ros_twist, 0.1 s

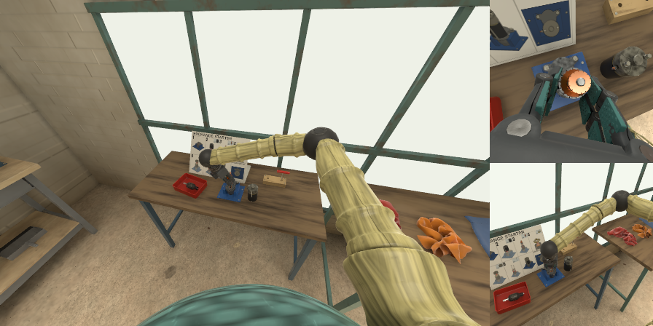R 811 21 140, 25 -35 -90, -81 -58 0, 40. Camera 135 -9 827, 76 -8 -64, -10 -99 0

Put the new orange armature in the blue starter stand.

twist: {linear: {x: -0.001, y: -0.002, z: -0.022}, angular: {x: 0.00, y: 0.00, z: 0.00}}
gripper: {position: 0.000}
